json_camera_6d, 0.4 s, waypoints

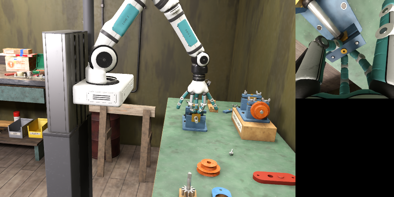R 242 55 1373, -2 96 27, -11 27 -96, 24, tips 0 -21 146, 99 -32 140, 12 15 147, -12 15 146, -89 -29 145. Base. Camera 528, 4 -96 -28
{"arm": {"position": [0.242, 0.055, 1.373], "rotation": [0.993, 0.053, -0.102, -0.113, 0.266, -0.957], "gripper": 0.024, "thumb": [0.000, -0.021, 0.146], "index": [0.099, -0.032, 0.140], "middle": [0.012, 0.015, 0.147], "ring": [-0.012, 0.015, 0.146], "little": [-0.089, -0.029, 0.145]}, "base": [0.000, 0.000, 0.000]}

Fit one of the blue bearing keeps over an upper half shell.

{"arm": {"position": [0.242, 0.052, 1.372], "rotation": [0.993, 0.055, -0.101, -0.113, 0.274, -0.955], "gripper": 0.009, "thumb": [0.000, -0.008, 0.139], "index": [0.099, -0.032, 0.141], "middle": [0.013, 0.004, 0.143], "ring": [-0.013, 0.006, 0.143], "little": [-0.089, -0.029, 0.145]}, "base": [0.000, 0.000, 0.000]}
